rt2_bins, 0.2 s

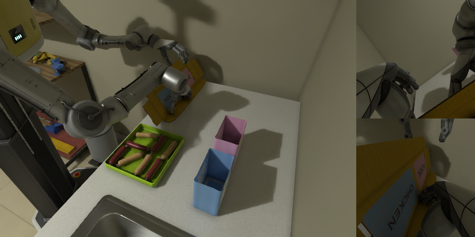R 627 57 14, -15 11 -98, 54 84 1, 104, tips 8 -15 129, 21 122 129, 6 120 129, -11 123 126. L 645 207 144, 49 -30 -82, -70 43 -57, 65, tips 12 -10 134, 25 -91 135, 7 -91 135, -11 -92 131. Base. Camera 575 -757 607, 5 77 -64, 100 -8 -1

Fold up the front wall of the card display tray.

0 128 128 128 128 128 128 0 128 128 128 128 128 128 128 128 128 128 128 128 111 139 106 128 128 128 114 128 128 128 128 128 128 128 128 128 128 128 128 128 128 128
